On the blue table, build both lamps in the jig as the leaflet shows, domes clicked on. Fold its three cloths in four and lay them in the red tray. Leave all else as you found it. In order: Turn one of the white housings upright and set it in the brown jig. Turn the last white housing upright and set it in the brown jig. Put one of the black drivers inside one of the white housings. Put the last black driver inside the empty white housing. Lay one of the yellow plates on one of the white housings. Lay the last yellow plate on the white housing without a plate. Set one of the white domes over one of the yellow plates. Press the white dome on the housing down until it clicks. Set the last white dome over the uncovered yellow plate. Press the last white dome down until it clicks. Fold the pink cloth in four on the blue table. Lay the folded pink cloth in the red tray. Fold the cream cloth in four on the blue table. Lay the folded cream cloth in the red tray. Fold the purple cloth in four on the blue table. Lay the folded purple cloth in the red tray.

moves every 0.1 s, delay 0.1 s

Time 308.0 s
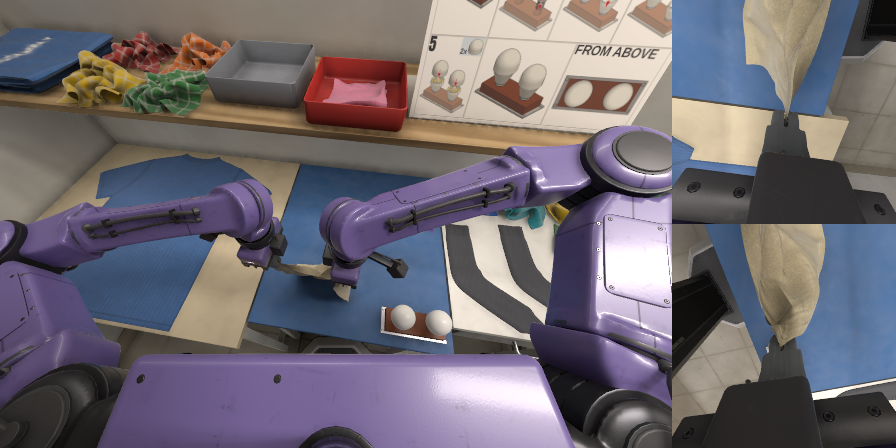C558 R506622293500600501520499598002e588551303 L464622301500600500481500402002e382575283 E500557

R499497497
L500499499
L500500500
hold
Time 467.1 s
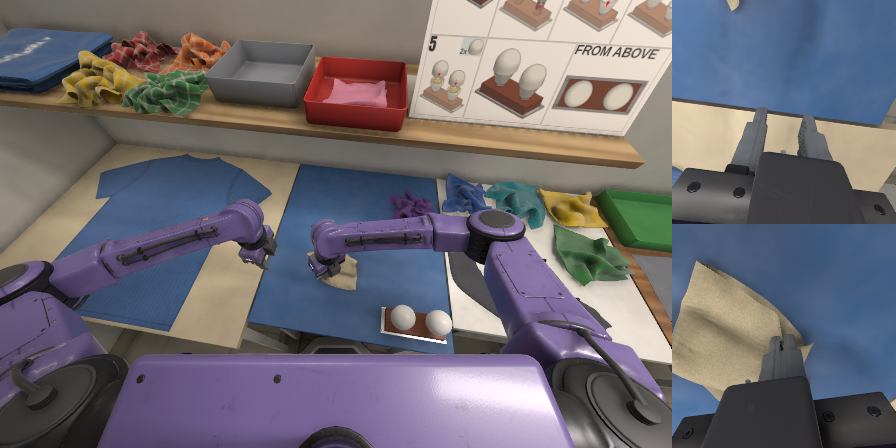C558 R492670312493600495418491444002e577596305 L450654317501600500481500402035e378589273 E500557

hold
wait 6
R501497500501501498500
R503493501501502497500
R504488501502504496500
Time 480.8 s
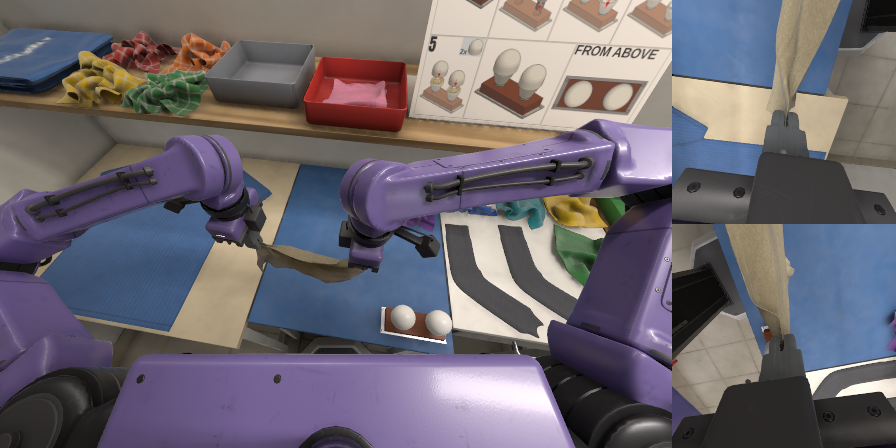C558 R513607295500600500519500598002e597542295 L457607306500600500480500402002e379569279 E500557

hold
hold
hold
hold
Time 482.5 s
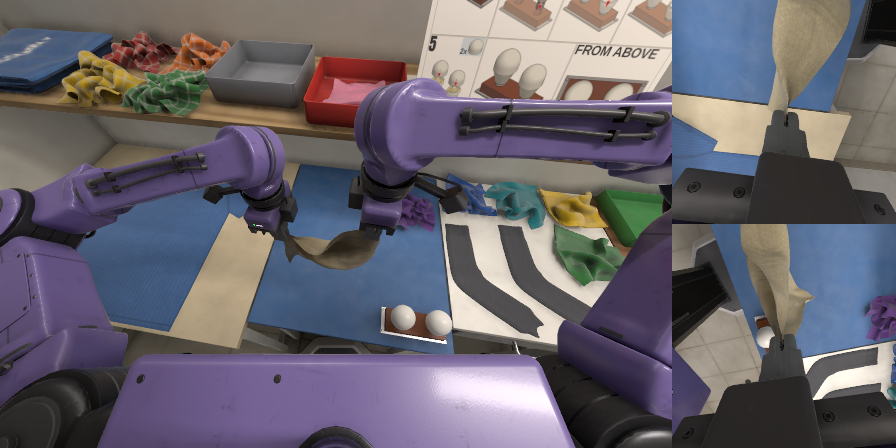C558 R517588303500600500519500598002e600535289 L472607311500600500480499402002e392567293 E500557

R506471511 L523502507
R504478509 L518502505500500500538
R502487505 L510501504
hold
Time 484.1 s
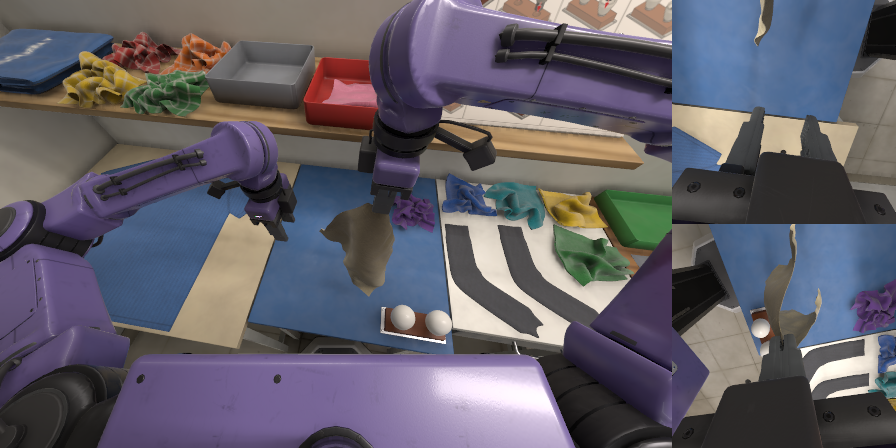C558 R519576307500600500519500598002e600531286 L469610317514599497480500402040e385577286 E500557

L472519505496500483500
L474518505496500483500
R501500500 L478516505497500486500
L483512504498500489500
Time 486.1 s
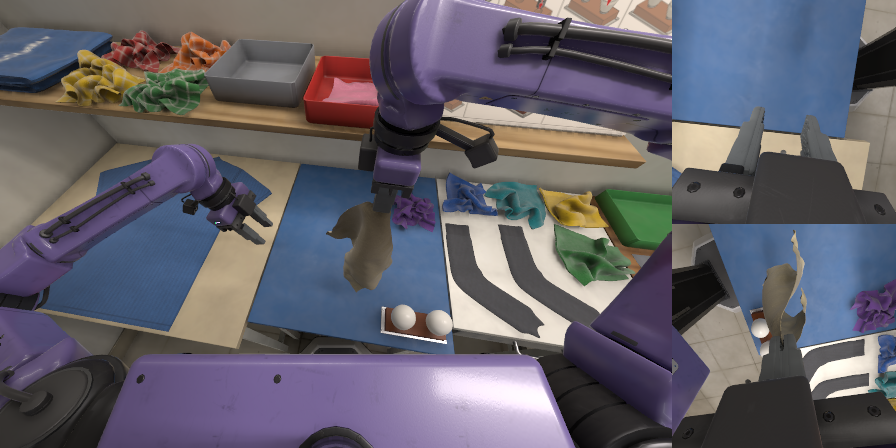C558 R519575307500600500519500598002e600531286 L456619320541591492480500402040e373581267 E500557

hold
hold
hold
hold
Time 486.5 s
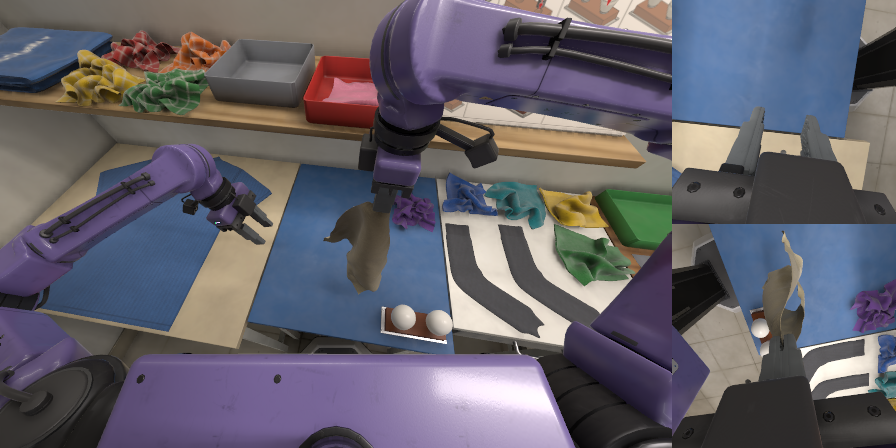C558 R519575307500600500519500598002e600531286 L456619320541591492480500402040e373581267 E500557

hold
hold
hold
hold
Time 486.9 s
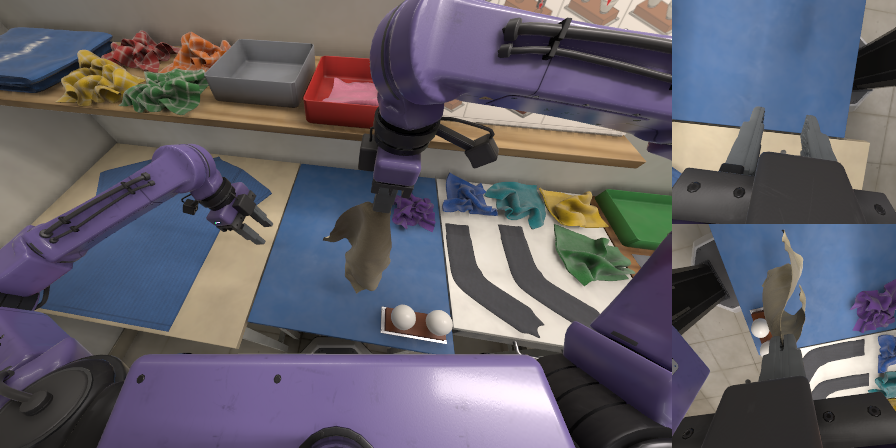C558 R519575307500600500519500598002e600531286 L456619320541591492480500402040e373581267 E500557

hold
hold
hold
hold
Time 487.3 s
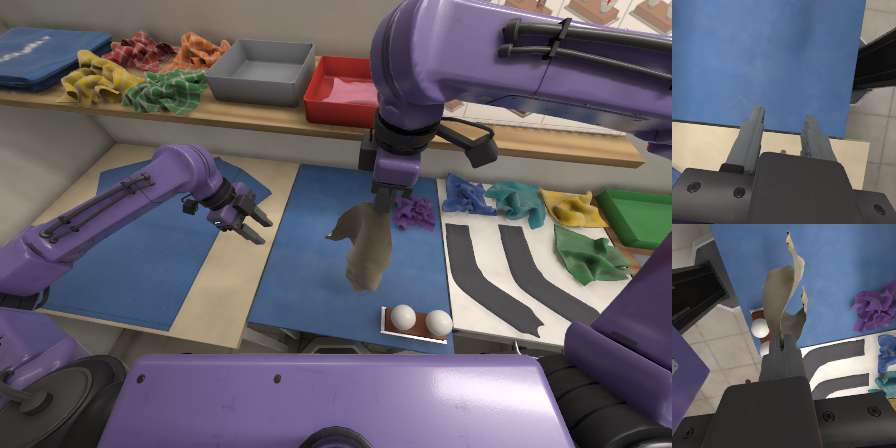C558 R519575307500600500519500598002e600531286 L456619320541591492480500402040e373581267 E500557

hold
hold
hold
hold
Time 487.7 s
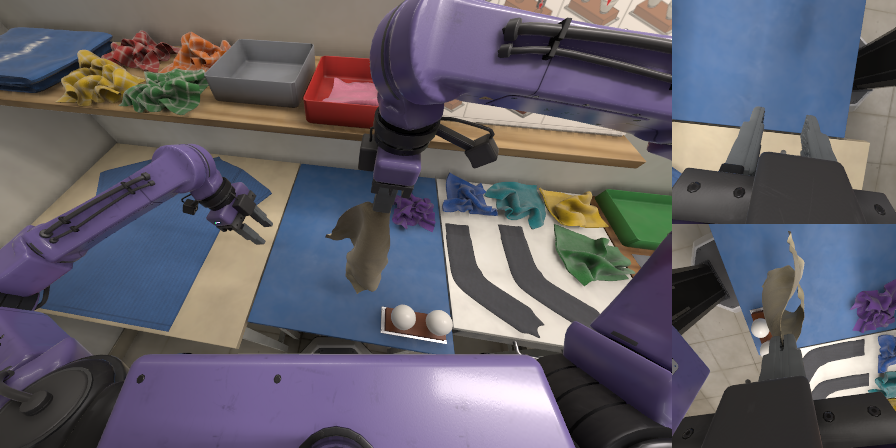C558 R519575307500600500519500598002e600531286 L456619320541591492480500402040e373581267 E500557

hold
hold
hold
hold
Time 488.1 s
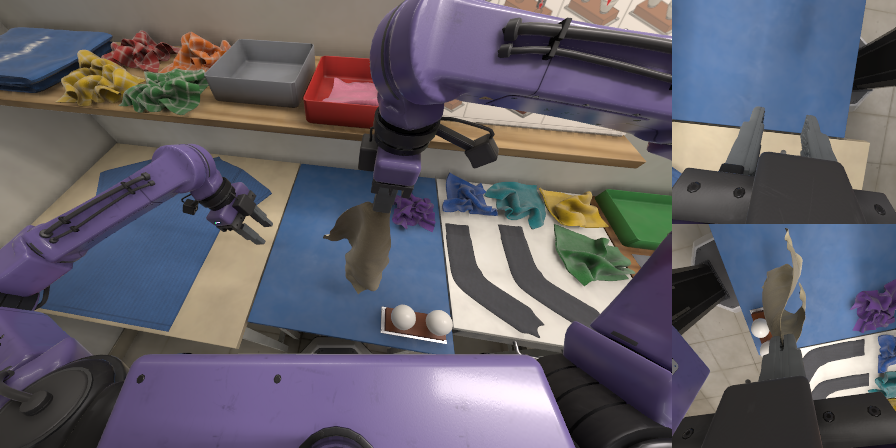C558 R519575307500600500519500598002e600531286 L456619320541591492480500402040e373581267 E500557

hold
hold
hold
hold
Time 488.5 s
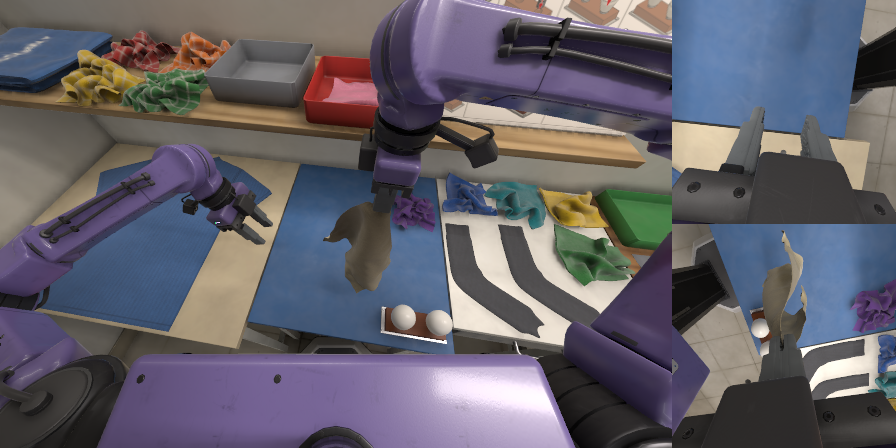C558 R519575307500600500519500598002e600531286 L456619320541591492480500402040e373581267 E500557

hold
hold
hold
hold
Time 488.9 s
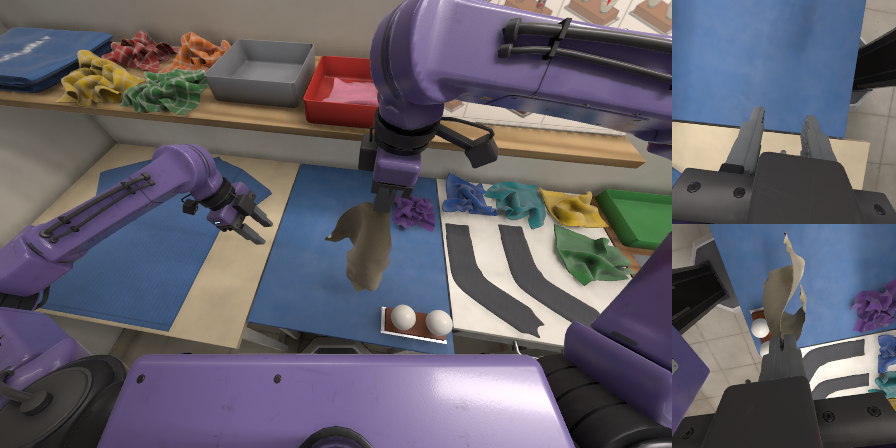C558 R519575307500600500519500598002e600531286 L456619320541591492480500402040e373581267 E500557

hold
hold
hold
hold
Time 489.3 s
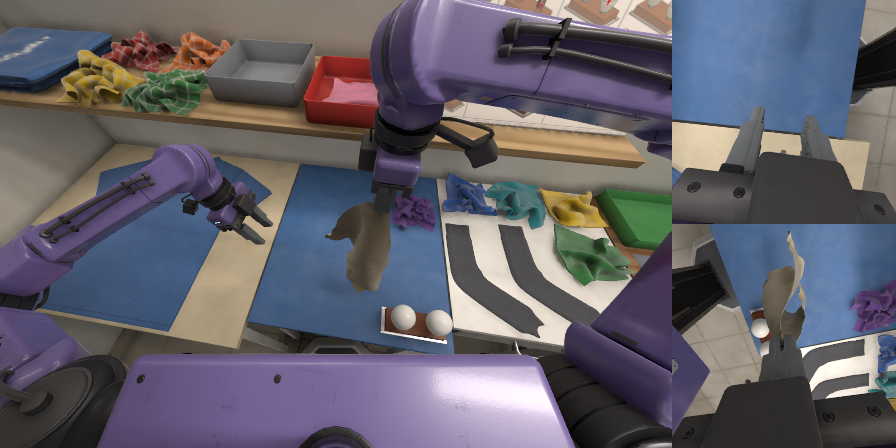C558 R519575307500600500519500598002e600531286 L456619320541591492480500402040e373581267 E500557

hold
hold
hold
hold
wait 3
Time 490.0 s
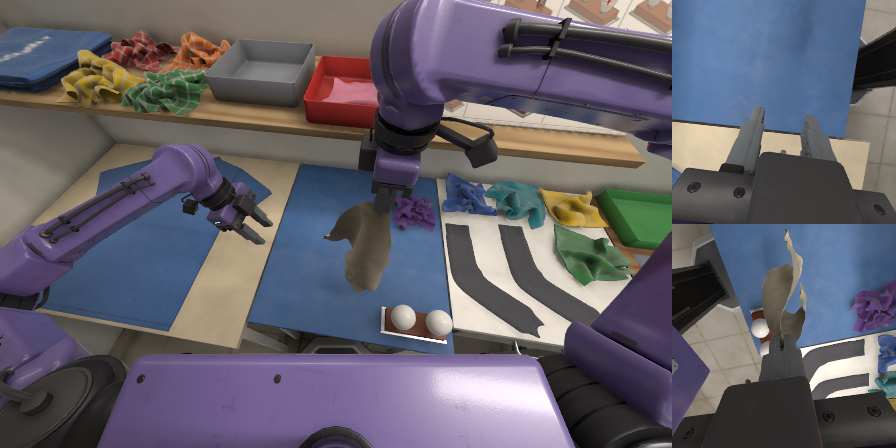C558 R519575307500600500519500598002e600531286 L456619320541591492480500402040e373581267 E500557

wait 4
L503500500500500498510
L507500500499500496500
L512500501499500493500
L516500501498500491500
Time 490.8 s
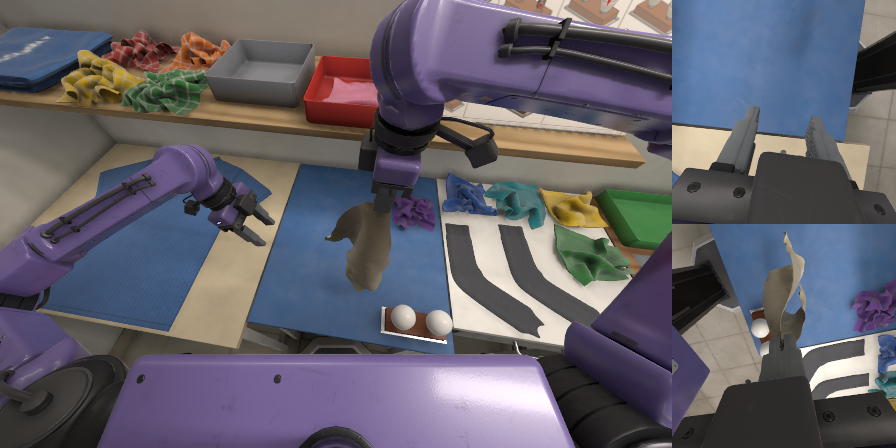C558 R519575307500600500519500598002e600531286 L458619320544589491480500402050e374582268 E500557

L520500502498500489500
L523500501497500488500e504511504
L525499501497500487500e505513504
L525499502497500486500
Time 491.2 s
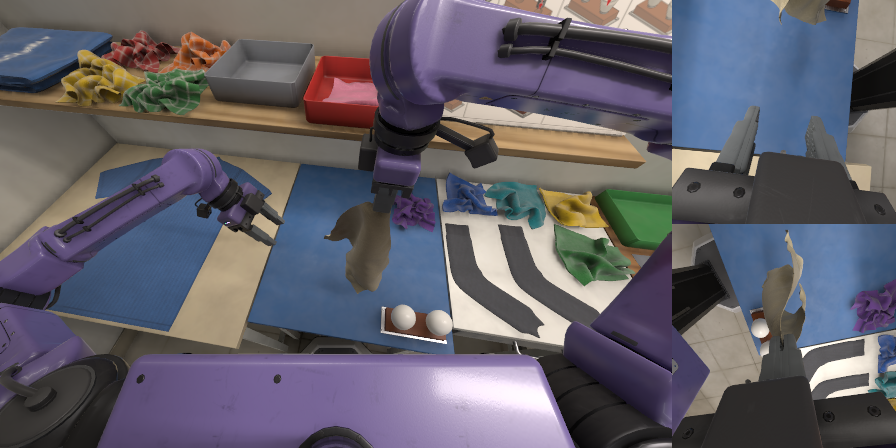C558 R519575307500600500519500598002e600531286 L466619320556582488480500402050e375585269 E500557

L525499502498500486500
L524499502498499486500
L525499502498499486500
L524499502497500487500
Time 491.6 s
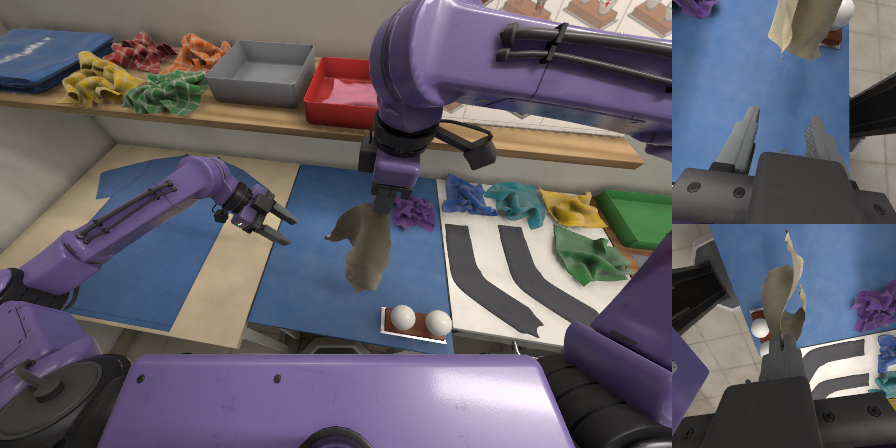C558 R519576307500600500519500598002e600531286 L475619321569571486481500402050e377589270 E500557

L522499502497500488500
L519499501498500489500
L515499501498499491500e505512501
L511499501499500493500
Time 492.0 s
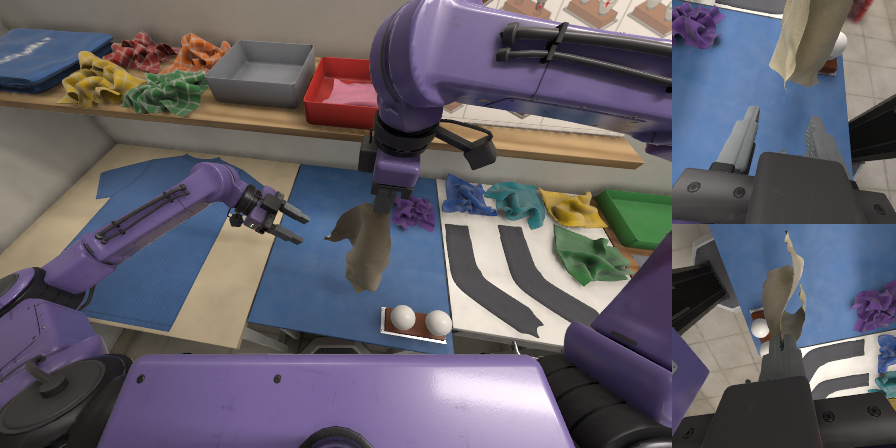C558 R519576307500600500519500598002e600531286 L482619322578560484480500402050e379593272 E500557

L507499500
hold
L501500500
hold
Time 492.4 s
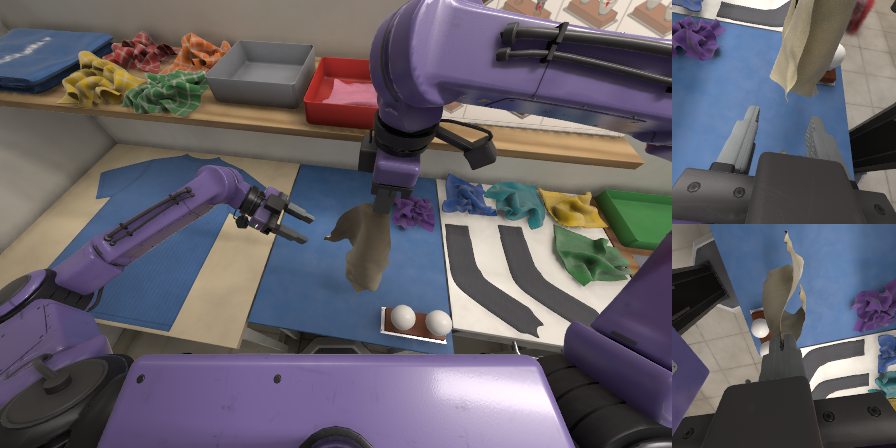C558 R519576307500600500519500598002e600531286 L483619322580557484480500402050e380595272 E500557

hold
L505502499
L510505498
L518509497
L523511497
L526513497
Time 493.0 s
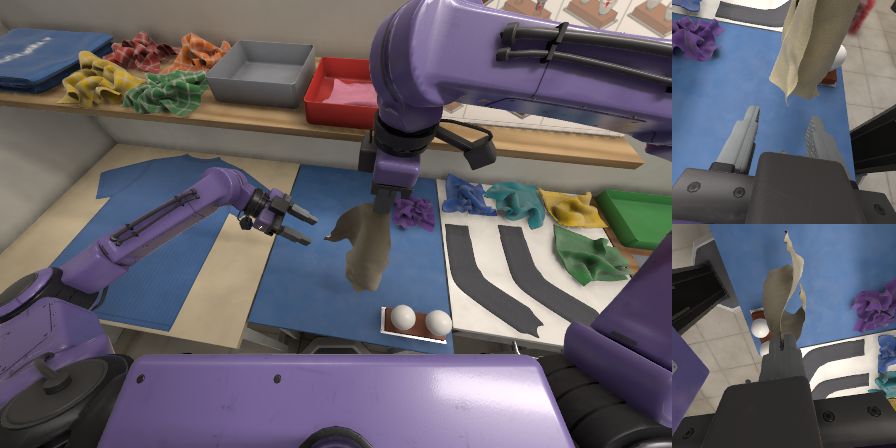C558 R519576307500600500519500598002e600531286 L487621321580558484480500402050e382597275 E500557

L526513496e514513511
L522511497e512512509
L517508497e510510506
L510505499
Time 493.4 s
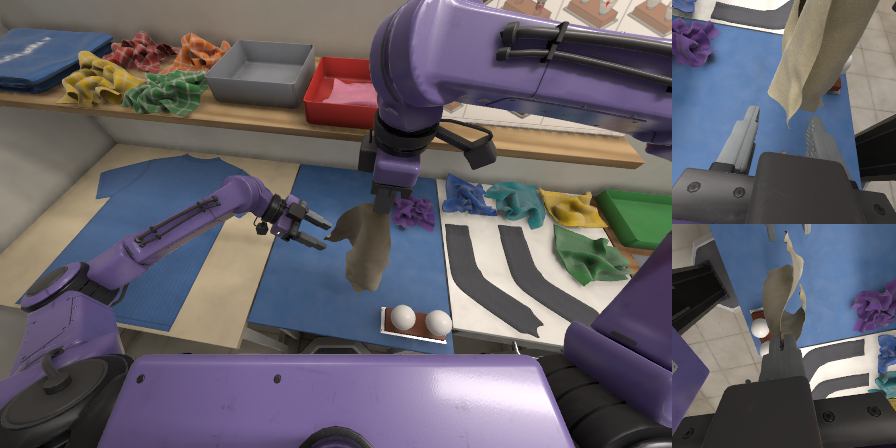C558 R519575307500600500519500598002e600531286 L495625320580558484480500402050e385600277 E500557

hold
hold
L500500500500500500494
hold
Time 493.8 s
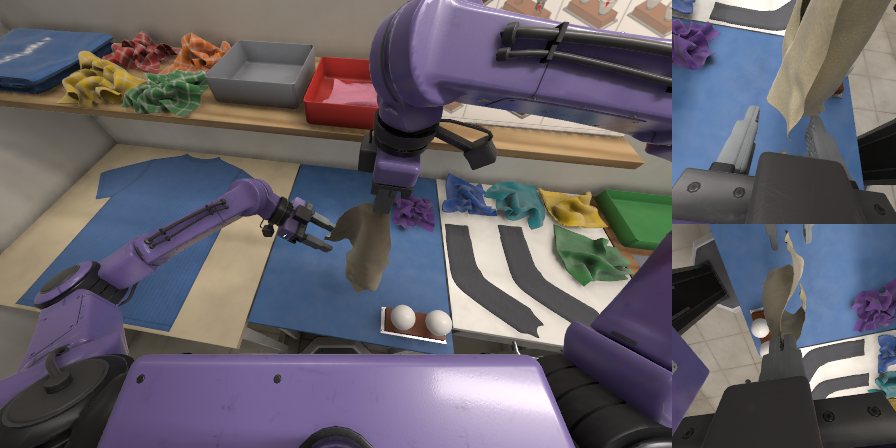C558 R519576307500600500519500598002e600531286 L498626320580558484480500402050e387602278 E500557

L500499500500500500494
hold
L500499500500500500494
hold
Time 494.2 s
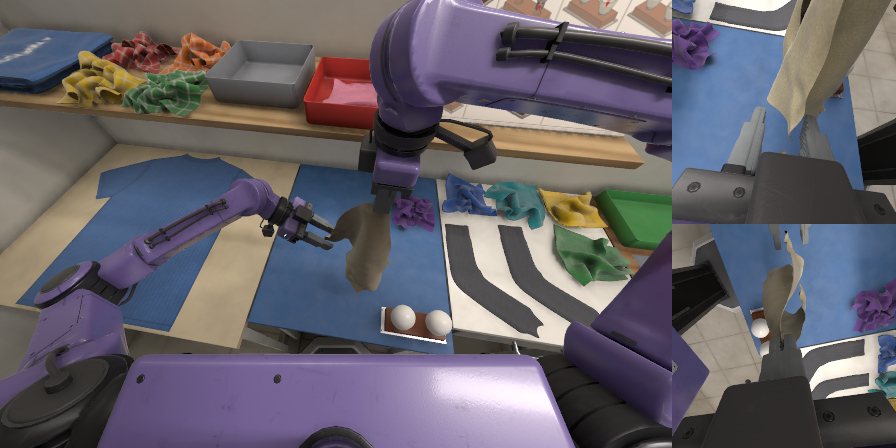C558 R519576307500600500519500598002e600531286 L498626320580558484480500402038e387602278 E500557

L500500500500500500494
hold
L500500499500500500494
hold
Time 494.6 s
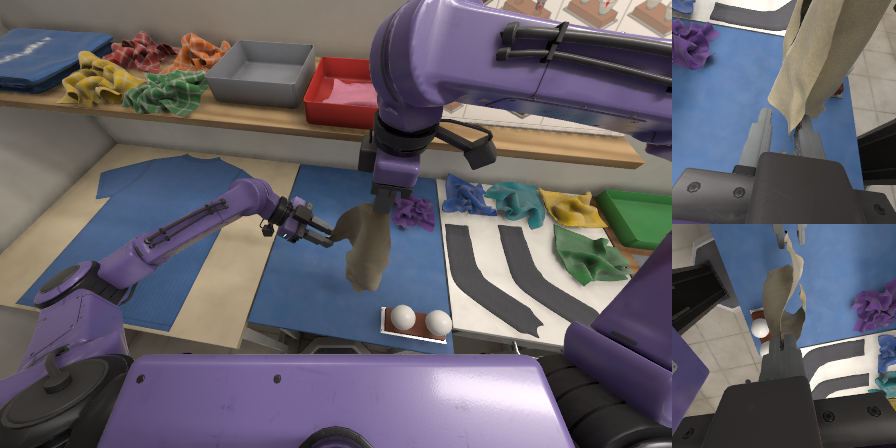C558 R519575307500600500519500598002e600531286 L498626320580558484480500402020e387602278 E500557

L500500500500500500495
L500500500
L500500500500500500495
hold
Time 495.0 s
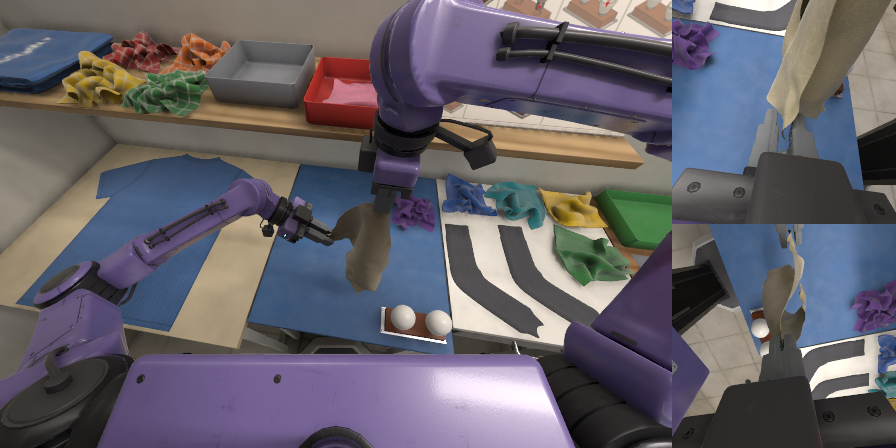C558 R519575307500600500519500598002e600531286 L498626320580558484480500402015e387602278 E500557

L500500500500500500497
hold
L500500500500500500497
hold
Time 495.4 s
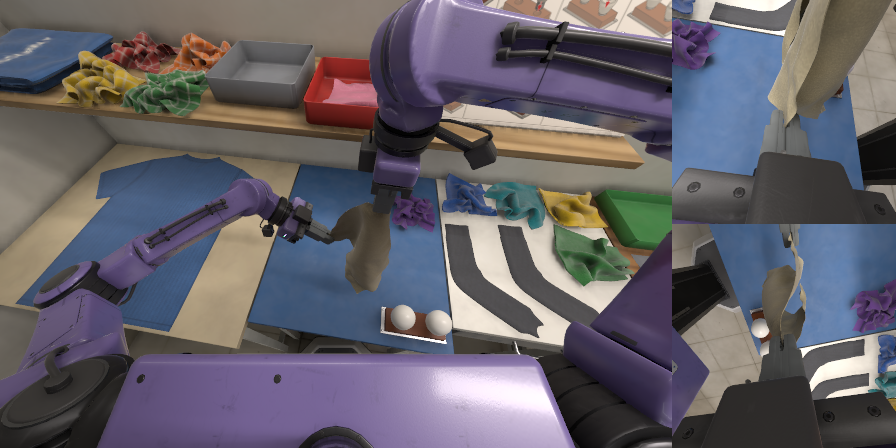C558 R519575307500600500519500598002e600531286 L498626320580558484480500402002e387602278 E500557

hold
hold
hold
L500500500500500500504
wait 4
R500501499 L497498500500500501500
R499503498 L494497499501500503500
R498506496 L490494499501500506500
R498509495e500505504 L486492498502500508500
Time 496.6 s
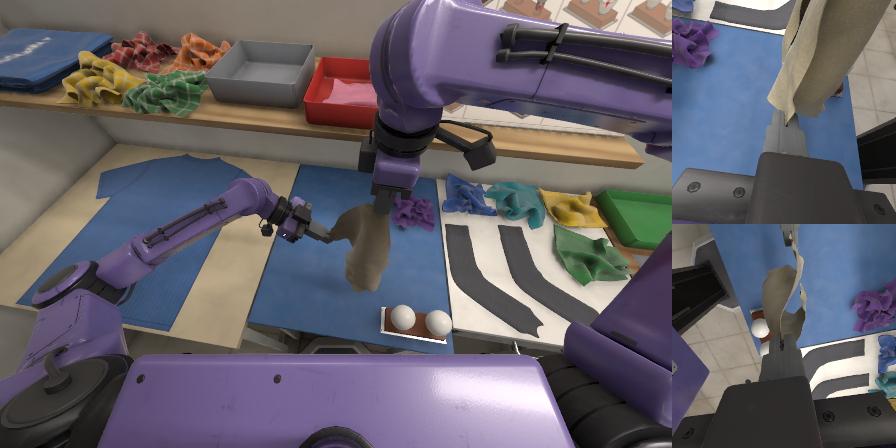C558 R519576307500600500519500598002e600531286 L497626320580558484480500402002e386601278 E500557

R498511494e500507505 L482489498502500510500
R497512494 L480488497502500512500
R497513494 L478487498502500513500
R497513493 L478486498502500513500
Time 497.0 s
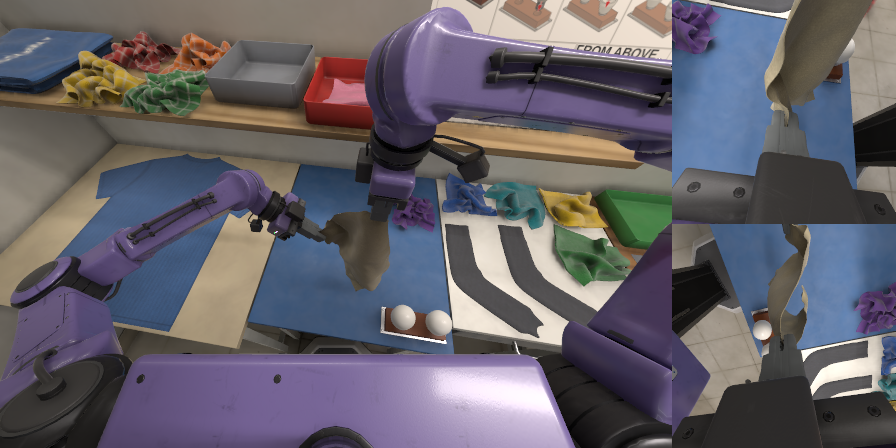C558 R519579305500600500519500598002e600533287 L491622319573567486481500402002e384595278 E500557

R497514493 L477486498503500513500
R497513493 L478487497503501513500
R497514494 L478487497502500513500e495484500
R497513494 L478487497502500513500e497485501
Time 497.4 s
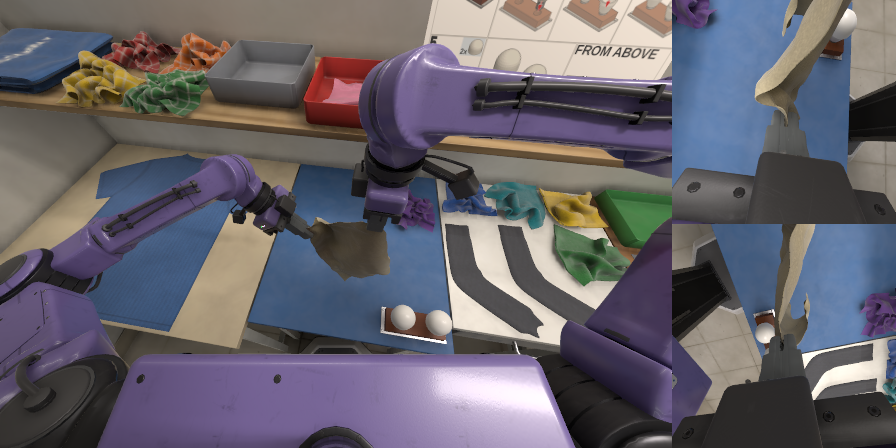C558 R517584303500600500519500598002e600534288 L483618318561578488481500402002e381588278 E500557

R498514494 L479487496502500512500e497487500
R498514494 L479489496503501512500
R498514494 L481490494502501512500
R497514495 L481491493502500513500
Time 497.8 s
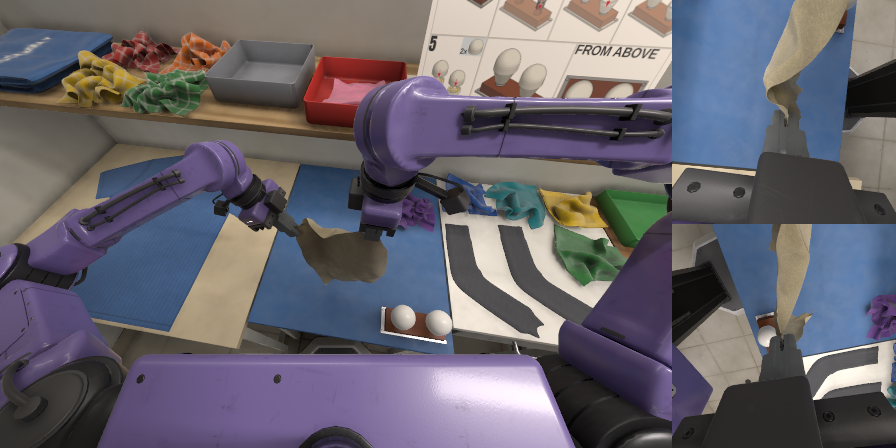C558 R516590301500600500519500598002e600536290 L475613317547588491480500402002e380581278 E500557

R497514495 L483492491502500513500
R497514495 L483494490503500513500
R498514494 L484494490502500513500
R498514495e498507506 L484494490502500513500
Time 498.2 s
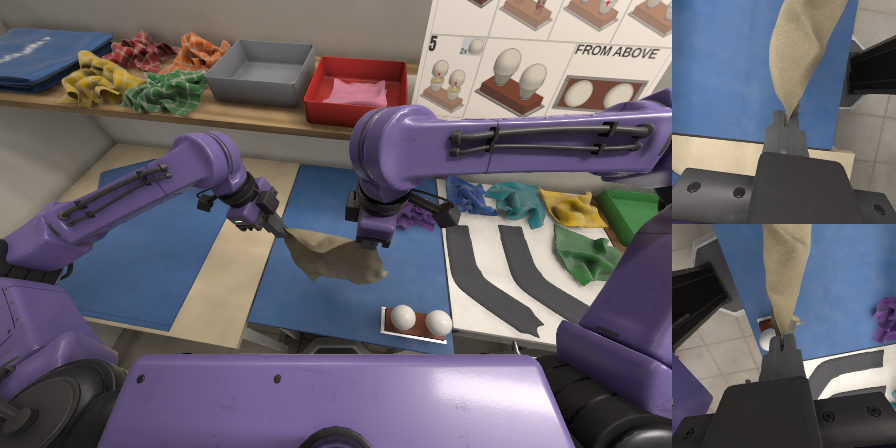C558 R515595299500600500519500598002e599537291 L469610314533594494481500402002e379576278 E500557

R498514495e498508506 L484494490502500513500
R497514495 L484494490503500513500
R497514495 L484494490503500513500
R497514494 L484493490502500513500
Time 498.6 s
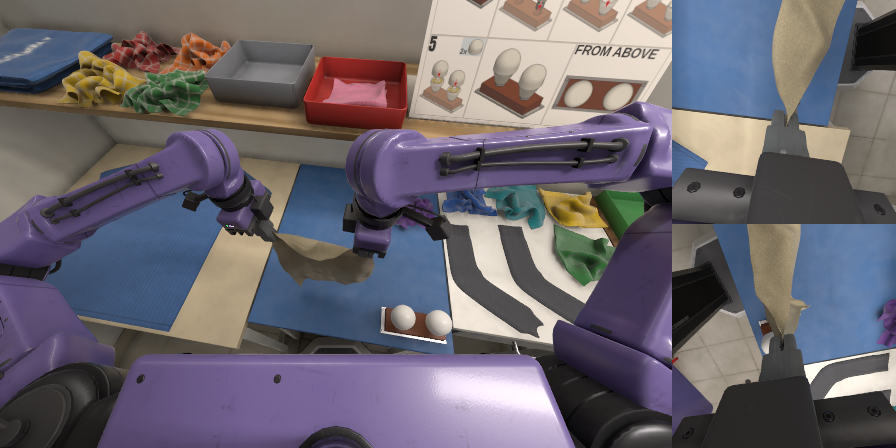C558 R515600297500600500519500598002e598539293 L463608310518598497481500402002e379572278 E500557

R498513495 L486494490502500512500
R498511496 L488495492502500510500
R499508497 L490496494501501508500
R499506497 L492497495500500506500
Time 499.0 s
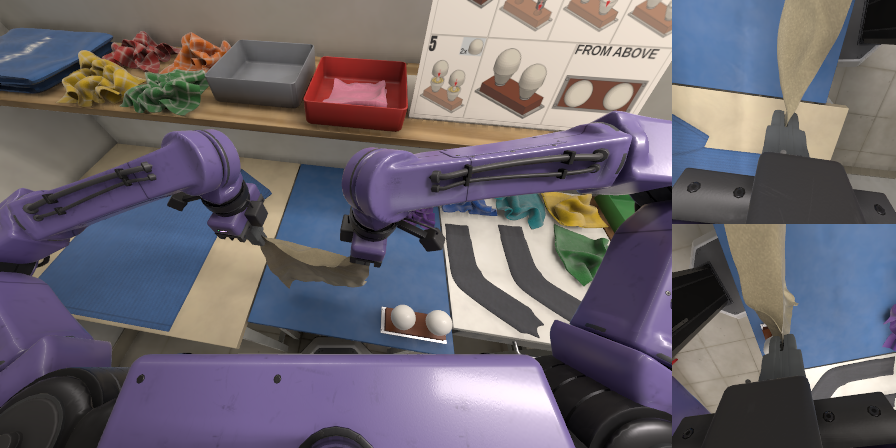C558 R514604295500600500519500598002e597540294 L458606307504600500481501402002e379568279 E500557

hold
hold
hold
hold
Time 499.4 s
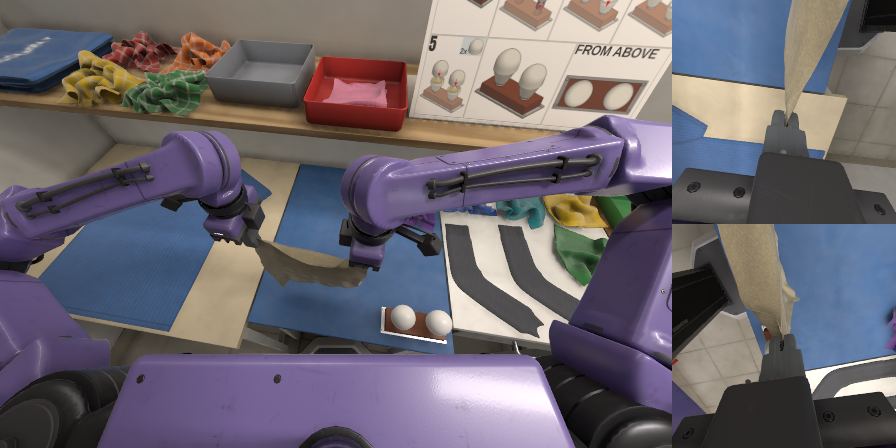C558 R514605295500600500519500598002e597541294 L457605306500600500481500402002e379567279 E500557

hold
R500500500
hold
hold
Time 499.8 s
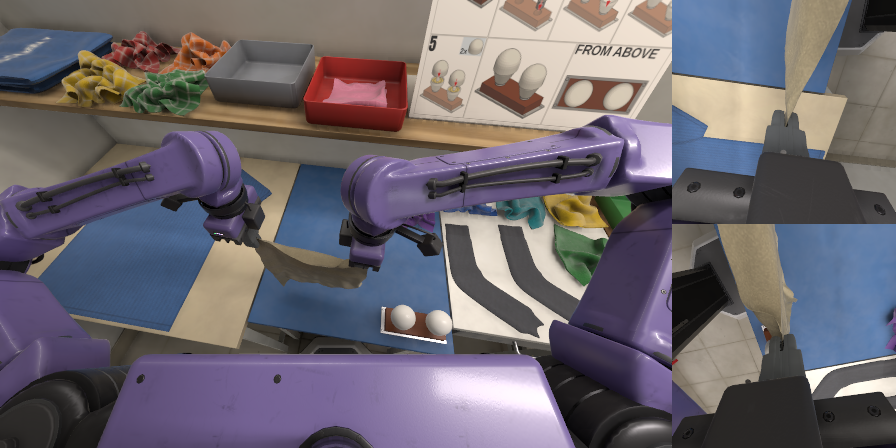C558 R514605295500600500519500598002e597541294 L457605306500600500481500402002e379567279 E500557

hold
hold
hold
hold
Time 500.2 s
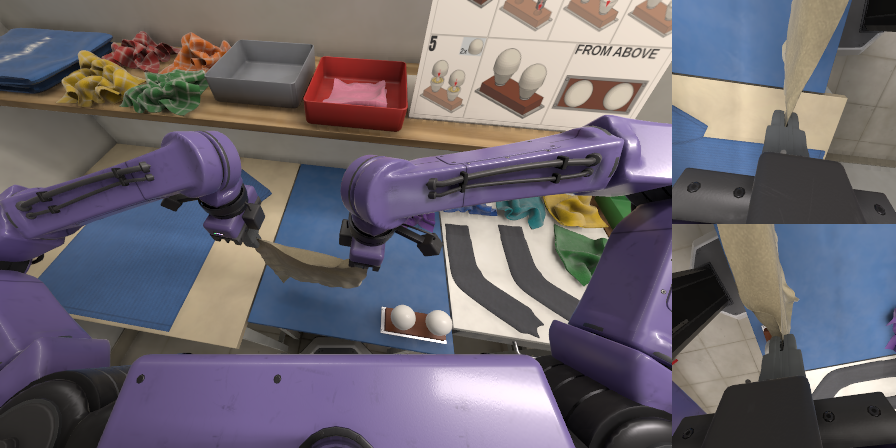C558 R514605295500600500519500598002e597541294 L457605306500600500481500402002e379567279 E500557

hold
hold
hold
hold
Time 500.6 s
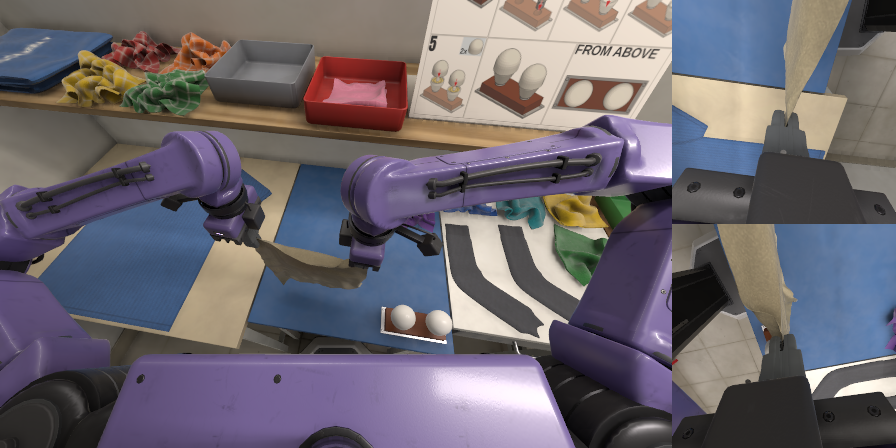C558 R514605295500600500519500598002e597541294 L457605306500600500481500402002e379567279 E500557

hold
hold
hold
hold
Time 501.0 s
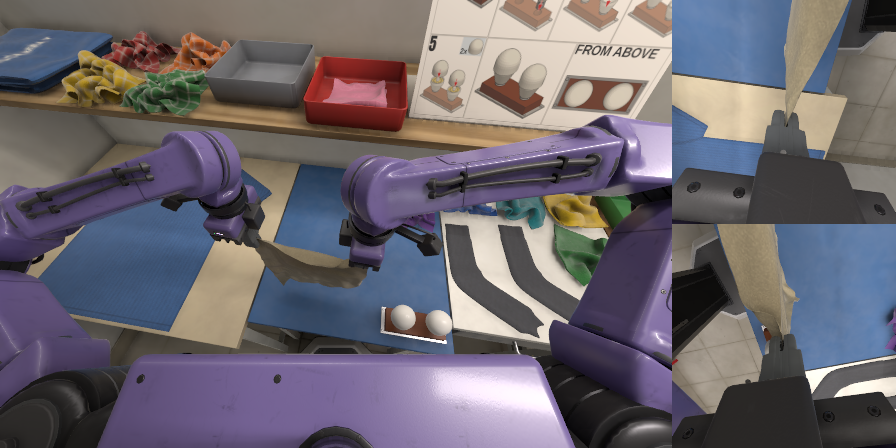C558 R514605295500600500519500598002e597541294 L457605306500600500481500402002e379567279 E500557

hold
hold
hold
R500505500 L500504499e499506500
R501510500 L501509500
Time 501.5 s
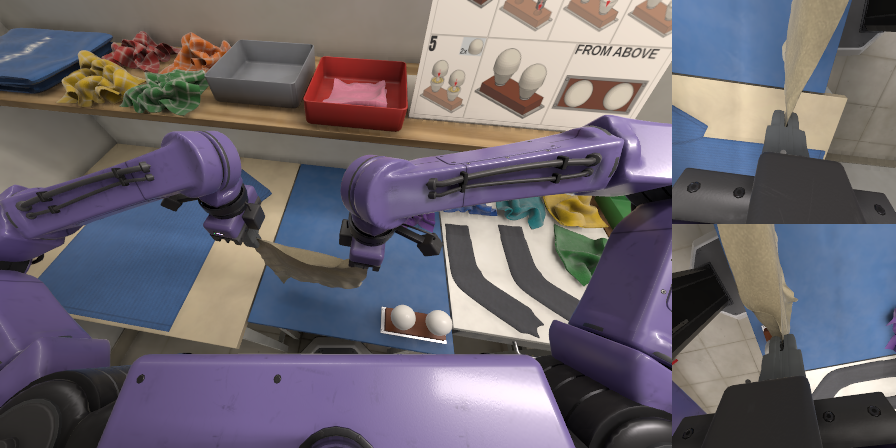C558 R514605295500600500519500598002e597541294 L457605306500600500481500402002e379567279 E500557

R502517501e501511505 L502517501
R503521505e502515506 L503521505
R504524512e504518506 L504525511
R506525518e504519505 L506525518
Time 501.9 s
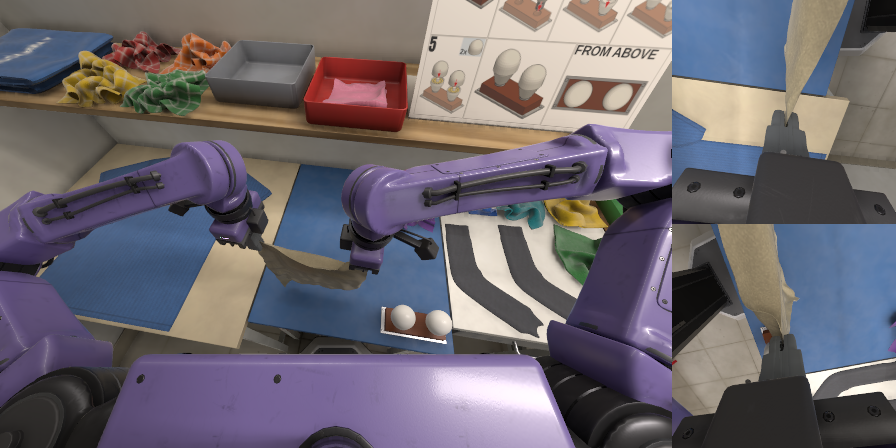C558 R514611296500600500519500598002e597545297 L457611307500600499481499402002e380572280 E500557

R507526524500500500500 L507526524
R508525527 L507525527501500500500
R507526528 L507526528
R506527527 L506527526
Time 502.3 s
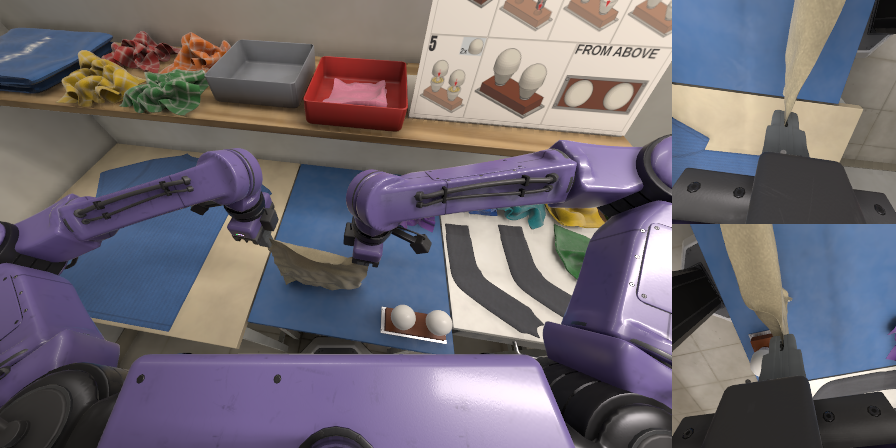C558 R516619303500600499519501598002e599550298 L459619314500600499481499402002e382575283 E500557

R505529525e501522505 L506529525e511519509
R505530524e501523505 L505530524e511519508
R505531523e500523505 L505530524e511521507
R505531523e500521504 L505530524
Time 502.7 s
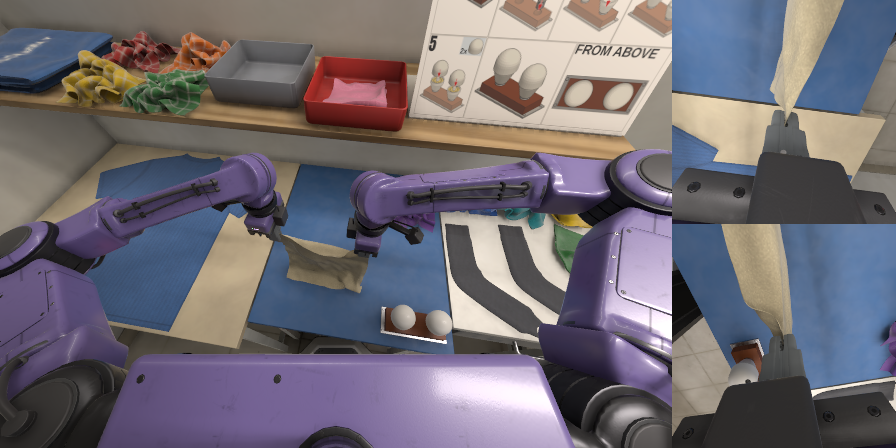C558 R518629312500600500519500598002e599558299 L461629323500600499481499402002e386581287 E500557

R505530523 L504530524
R505530524 L504531524
R505530524 L505530524
R505530525 L505530524
